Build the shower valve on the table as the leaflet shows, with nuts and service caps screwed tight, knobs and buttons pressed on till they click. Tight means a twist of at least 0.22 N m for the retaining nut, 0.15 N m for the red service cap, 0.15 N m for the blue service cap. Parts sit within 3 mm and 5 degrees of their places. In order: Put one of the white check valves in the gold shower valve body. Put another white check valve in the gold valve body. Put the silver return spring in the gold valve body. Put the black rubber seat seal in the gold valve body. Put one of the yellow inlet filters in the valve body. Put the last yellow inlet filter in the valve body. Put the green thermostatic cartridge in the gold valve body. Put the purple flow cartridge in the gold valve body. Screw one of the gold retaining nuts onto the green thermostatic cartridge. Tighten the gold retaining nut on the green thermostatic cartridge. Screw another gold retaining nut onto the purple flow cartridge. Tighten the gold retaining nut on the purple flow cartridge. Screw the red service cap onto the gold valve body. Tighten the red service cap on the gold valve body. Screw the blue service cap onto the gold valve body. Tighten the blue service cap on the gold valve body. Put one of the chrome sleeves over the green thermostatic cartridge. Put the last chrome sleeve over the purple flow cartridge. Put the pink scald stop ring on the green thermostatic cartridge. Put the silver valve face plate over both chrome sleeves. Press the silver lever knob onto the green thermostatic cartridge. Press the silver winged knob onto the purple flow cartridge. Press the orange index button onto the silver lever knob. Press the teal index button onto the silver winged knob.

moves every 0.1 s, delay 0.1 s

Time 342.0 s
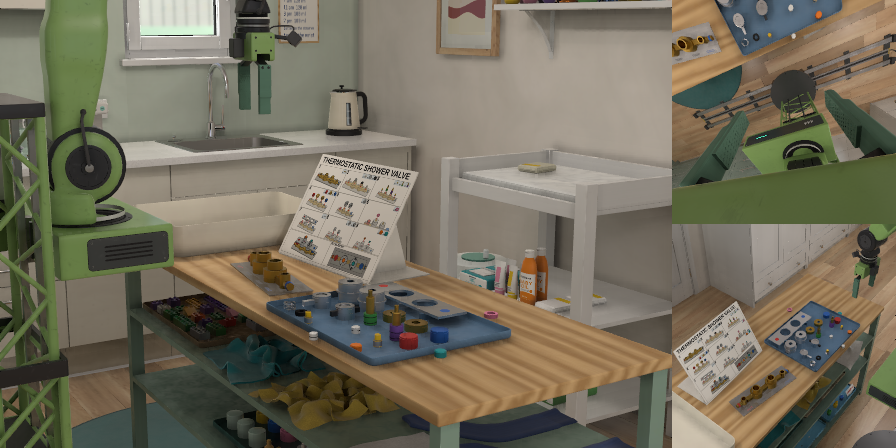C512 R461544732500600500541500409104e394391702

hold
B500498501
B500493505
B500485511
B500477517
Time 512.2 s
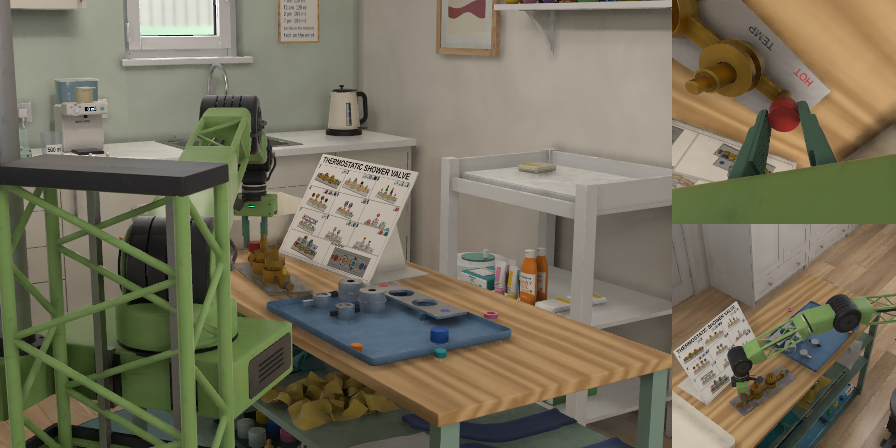C512 R446648874500600500402500521034e445554763

R500503500500508500500
R500501500500510500500
R500501500500510500500
R500502500500510500500
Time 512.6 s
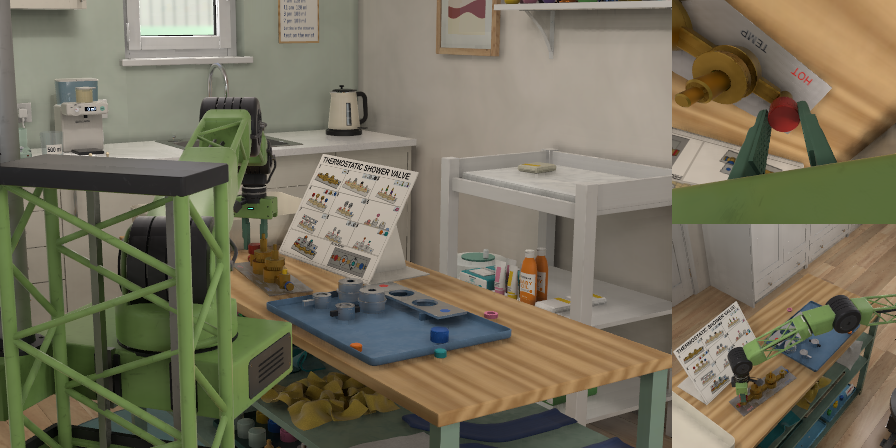C512 R446649874500600500406500534034e445555763

R500501500500510500500
R500502500500508500500
R500503500500508500500
R500501500500520500500
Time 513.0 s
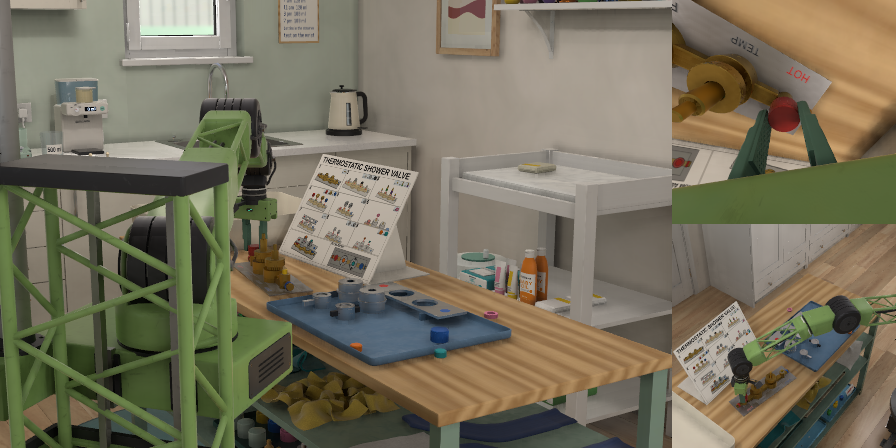C512 R446650874500600500411500546034e445555763

R500501500500533500500
R500501500500540500500
R500501500500542500500
R500501500500542500500
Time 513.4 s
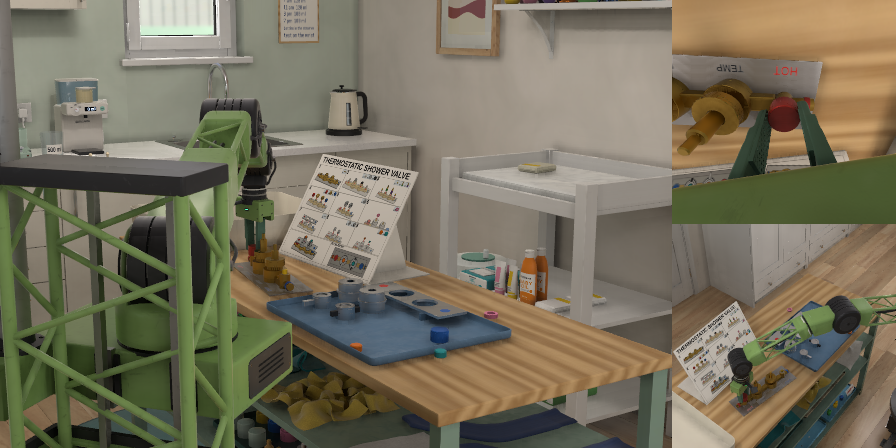C512 R446650874500600500449500586034e445555763

R500501500500541500500
R501501499500541500500
R501501499500542500500
R500501499500542500500
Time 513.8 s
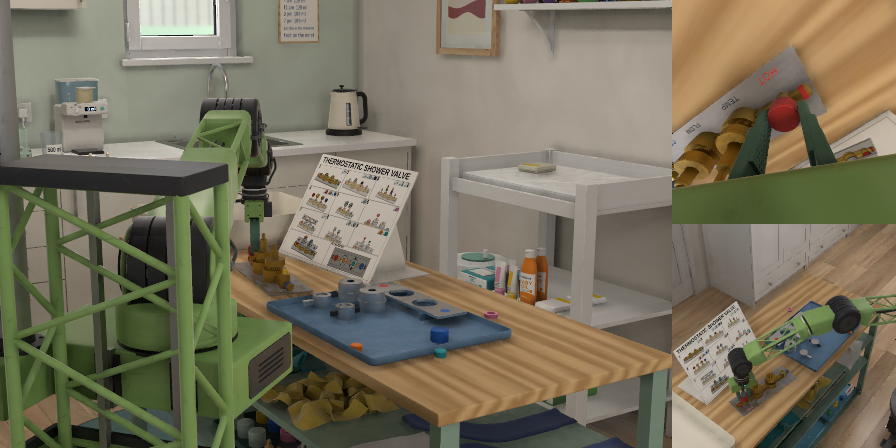C512 R446650874500600500510500600034e446555763

R500501499500542500500
R500501499500541500500
R500501499500541500500
R500501499500542500500
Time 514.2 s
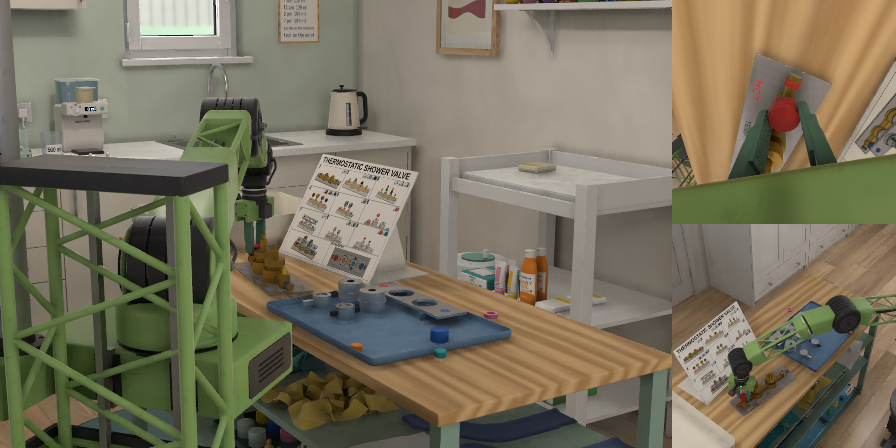C512 R446650874500600500566500575034e446555763

R500501499500542500500
R500501499500541500500
R500501499500541500500
R500501499500542500500
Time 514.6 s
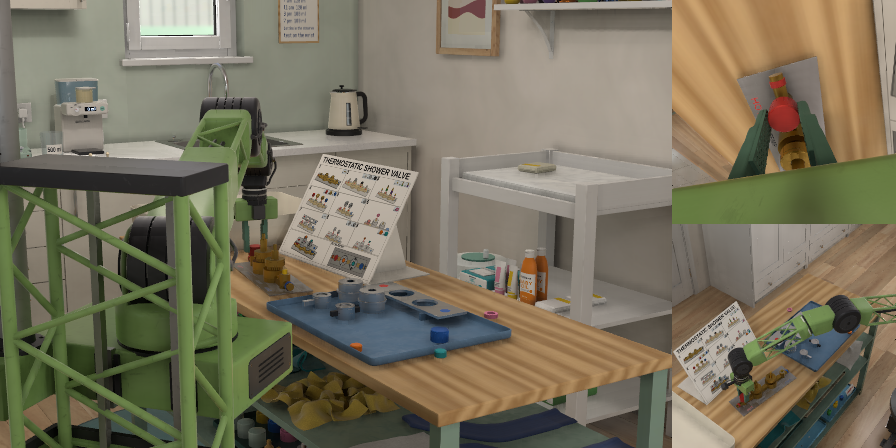C512 R446650874500600500597500522034e446554763

R500501499499542500500
R500501499499542500500
R500501499500541500500
R500501499500541500500
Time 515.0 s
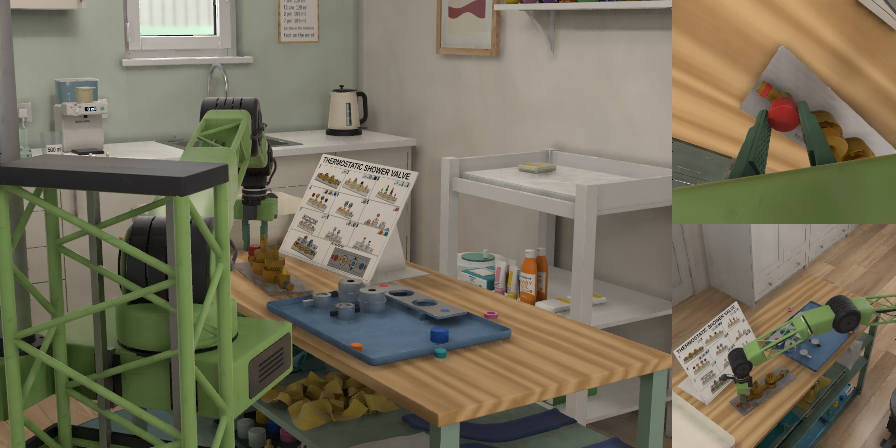C512 R446650874500600500592501461034e446554763

R500501499499542500500
R500501499499542500500
R500501499500541500500
R500501499500541500500
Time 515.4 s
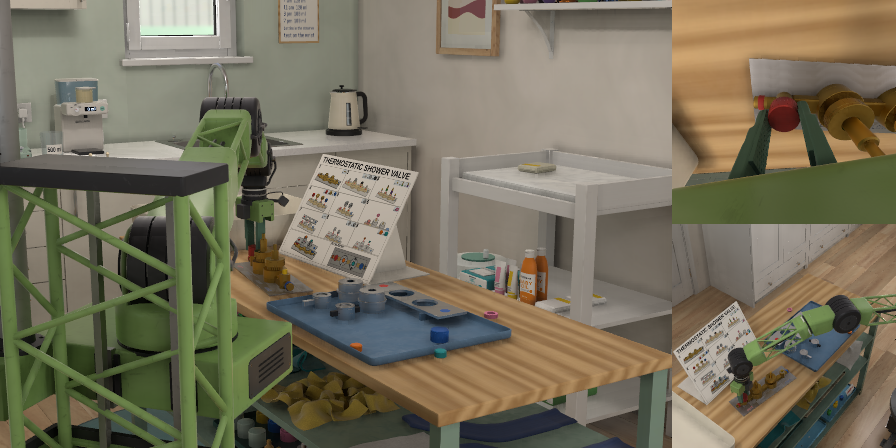C512 R446650874500600501551501414034e446554763

R500501499499542500500
R500501499499542500500
R500501499500541500500
R500501499499541500500
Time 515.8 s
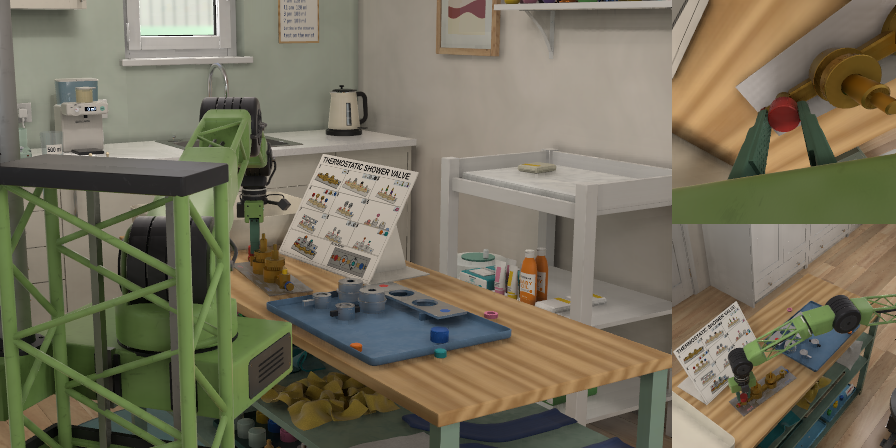C512 R446650874500600501491501400034e445554763

R500501499499542500500
R500501500500542500500
R500501500500542500500
R500501500500541500500
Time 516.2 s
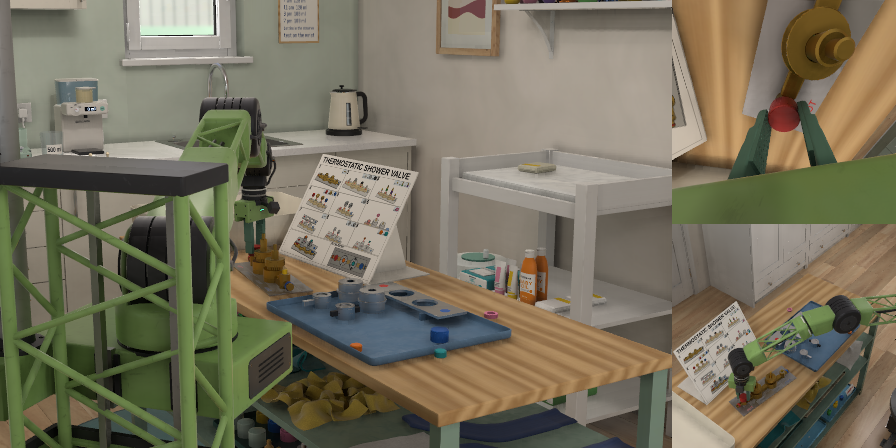C512 R446650874500600500434500425034e445555763

R500501500500541500500
R500501500500542500500
R500501500500539501500
R500500500500524501500
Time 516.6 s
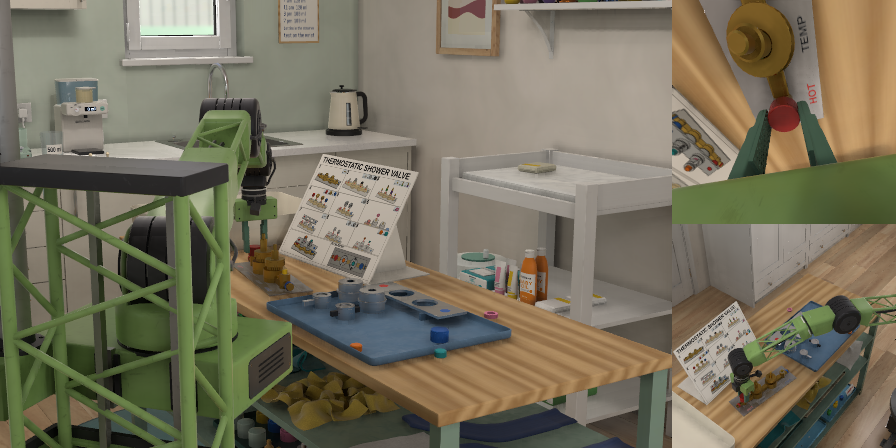C512 R446650874500600500403500476034e445555763

hold
R500500500500501500500
hold
hold
R500500500500500500510
